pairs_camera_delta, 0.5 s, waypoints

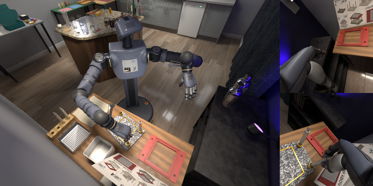R -88 256 786, 2 65 76, 98 14 -15, 11, tips 15 35 125, 21 60 126, 4 61 125, -13 54 121, -28 56 109. L 289 -8 839, 2 66 75, -19 -74 65, 96, tips 15 12 123, 21 -106 124, 4 -106 125, -13 -107 122, -28 -104 102. Base. Camera 950, -2 -66 -75

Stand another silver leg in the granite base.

R: position x=+0 y=+12 z=+12 grip=-11 thumb thumb_x=+2 thumb_y=+10 thumb_z=-3 index index_x=-1 index_y=-7 index_z=-2 middle middle_x=+0 middle_y=-2 middle_z=-1 ring ring_x=+0 ring_y=+0 ring_z=+0 little little_x=+0 little_y=+0 little_z=+0 | L: position x=+0 y=+0 z=+0 | base forward=+0 left=+0 turn_left=+0.0
